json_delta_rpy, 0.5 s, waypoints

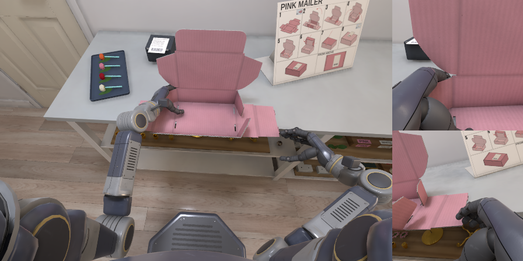R 396 -279 23, 22 76 -60, 97 -18 14, 76, tips 15 2 124, 21 92 126, 4 92 125, -12 93 122, -28 94 108. L 569 93 27, 35 -61 -71, -94 -23 -27, 68, tips 15 -6 123, 21 -89 125, 4 -89 125, -12 -90 122, -27 -91 109. Base. Camera 99 3 564, 53 3 -85, 5 -100 0

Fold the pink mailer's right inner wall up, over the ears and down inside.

{"right": {"position": {"x": -0.4, "y": 11.3, "z": -48.7}, "rotation": {"roll": 13.8, "pitch": -0.4, "yaw": -0.5}, "thumb": {"thumb_x": 0.1, "thumb_y": -0.4, "thumb_z": -0.1}, "index": {"index_x": 0.0, "index_y": 0.3, "index_z": 0.0}, "middle": {"middle_x": 0.0, "middle_y": -0.9, "middle_z": -0.2}, "ring": {"ring_x": 0.0, "ring_y": -0.2, "ring_z": 0.0}, "little": {"little_x": 0.1, "little_y": 0.8, "little_z": -0.7}}, "left": {"position": {"x": -0.5, "y": -0.1, "z": -10.4}, "rotation": {"roll": 0.8, "pitch": -0.2, "yaw": -0.3}, "grip": 0.70, "thumb": {"thumb_x": -13.0, "thumb_y": -1.1, "thumb_z": -1.4}, "index": {"index_x": 1.0, "index_y": 0.7, "index_z": 1.0}, "middle": {"middle_x": 0.0, "middle_y": -0.2, "middle_z": 0.0}, "ring": {"ring_x": 0.0, "ring_y": 0.3, "ring_z": 0.0}, "little": {"little_x": -1.1, "little_y": -3.1, "little_z": -1.7}}, "base": {"forward": -0.1, "left": 0.0, "turn_left": 0.0}}
